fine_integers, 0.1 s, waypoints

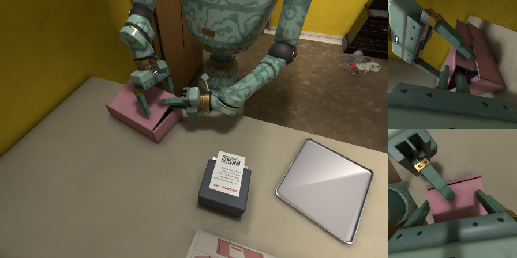R 478 8 103, 14 27 -95, 99 -3 14, 110. L 470 28 96, 44 -89 -16, -27 5 -96, 16. Base. Camera 775 358 546, -48 -35 -81, -55 84 -3
47842,758,10330,-21414,-21259,-4459,11000,47040,2802,9572,-7581,21563,-19242,1614,0,0,0

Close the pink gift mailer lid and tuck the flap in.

47800,644,9183,-21409,-21180,-4388,11000,47025,2745,9462,-7688,21685,-19188,1708,5,-2,3
